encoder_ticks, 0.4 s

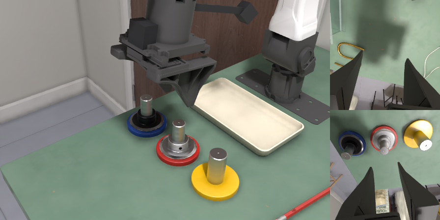R joints 1 0 105 65 90 -3, 331 -300 115, 17 0 -99, -6 100 -1, 44. L joints -1 27 72 83 86 1, 399 291 117, -4 -8 -100, -3 100 -8, 75. Camera 623 33 412, -50 -63 -60, -79 62 1
2054,2052,3239,2792,3074,2016,44,2038,2359,2869,2991,3021,2059,75

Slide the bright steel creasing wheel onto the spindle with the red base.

2054,2052,3211,2833,3074,2016,44,2038,2359,2869,2991,3021,2059,75
